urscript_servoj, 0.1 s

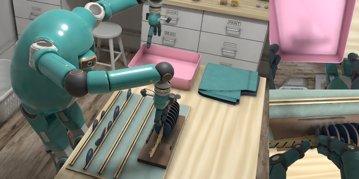R joints 105 66 -75 78 104 -90 -55, 573 -255 133, -1 10 -100, -1 100 10, 12, tips 0 -16 145, 12 14 146, -12 14 146. L joints 77 85 -28 124 -71 109 -28, 372 288 189, 1 0 -100, 0 -100 0, 126, tips 0 75 145, 12 -74 147, -12 -74 147. Torso joints 439. Base. Camera 830 -1384 1062, -25 78 -57, 94 33 4
servoj([1.8373, 1.1532, -1.3036, 1.3665, 1.8117, -1.5794, -0.9544]) # right
rq_move(230) # right
set_thumb([0.000, -0.016, 0.145]) # right
set_index([0.012, 0.014, 0.146]) # right
set_middle([-0.012, 0.014, 0.146]) # right
servoj([1.3521, 1.4839, -0.4944, 2.1597, -1.2474, 1.9087, -0.4869]) # left
rq_move(0) # left
set_thumb([0.000, 0.075, 0.145]) # left
set_index([0.012, -0.074, 0.147]) # left
set_middle([-0.012, -0.074, 0.147]) # left
set_torso([0.439])
set_base([0.000, 0.000, 0.0000])

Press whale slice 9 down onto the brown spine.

servoj([1.8455, 1.1548, -1.3010, 1.3693, 1.8166, -1.5951, -0.9401]) # right
rq_move(229) # right
set_middle([-0.012, 0.015, 0.147]) # right
servoj([1.3536, 1.4841, -0.4935, 2.1595, -1.2462, 1.9095, -0.4864]) # left
